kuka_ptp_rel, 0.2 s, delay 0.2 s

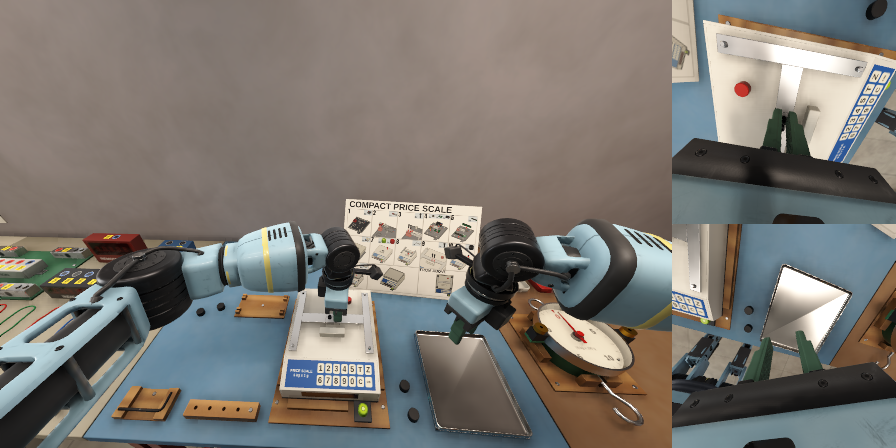R joints 98 55 -88 122 -92 90 -144, 379 -237 185, 1 0 -100, 51 -86 0, 33. L joints 89 11 -90 82 80 -86 -23, 467 8 103, -1 0 -100, -100 7 1, 8. Torso joints 507. Base. Camera 116 3 602, 84 3 -55, 3 -100 0

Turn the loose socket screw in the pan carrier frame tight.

R: GRIP(32.8)
L: PTP_REL {A1 0.08, A2 0.19, A3 -0.18, A4 0.39, A5 0.06, A6 0.17, A7 -5.12}
L: GRIP(13.8)
